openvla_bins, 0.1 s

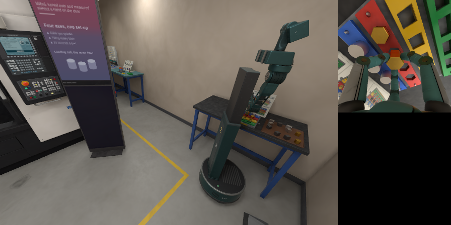R 951 -6 1474, -4 87 50, -97 -16 20, 30, tips 0 -22 152, 21 12 152, -20 12 152. Base. Camera 775, 4 -86 -50

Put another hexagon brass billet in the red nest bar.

128 128 128 128 128 128 26 128 128 128 128 128 128 128 128 128 128 128 128
